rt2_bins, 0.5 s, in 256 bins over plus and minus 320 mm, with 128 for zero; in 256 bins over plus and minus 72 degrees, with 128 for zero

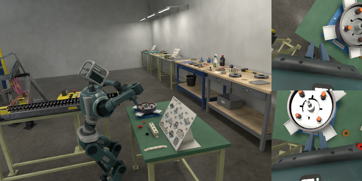R 436 -37 147, 44 4 -90, 9 -100 0, 17. L 418 162 147, 44 2 -90, 8 -100 2, 17. Base. Camera -341 -1593 819, 43 85 -29, 88 -47 -8

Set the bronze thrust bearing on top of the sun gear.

0 128 128 128 128 128 128 215 128 128 128 128 128 128 215 122 128 130
